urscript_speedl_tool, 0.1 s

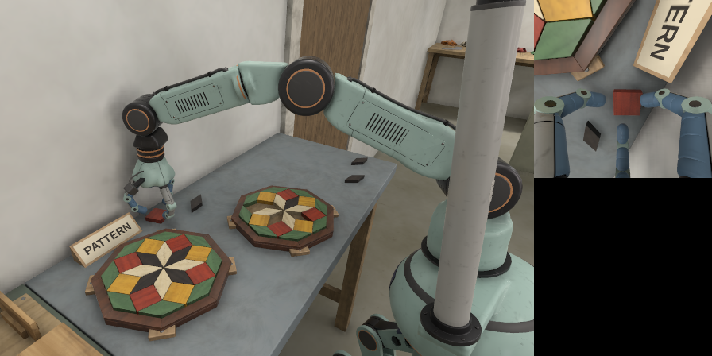R -255 499 703, -2 100 1, -72 -2 70, 53, tips 0 -34 135, 29 17 135, -30 17 136. Base. Camera 525, 2 49 87, 100 -3 0

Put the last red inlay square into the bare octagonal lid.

speedl(in_tool([0.006, 0.008, 0.015, 0.00, -0.01, 0.04]), a=5)
rq_move(160)
set_thumb([0.000, 0.000, 0.000])
set_index([0.000, 0.000, 0.000])
set_middle([0.000, 0.000, 0.000])
set_base([0.000, 0.000, 0.00])
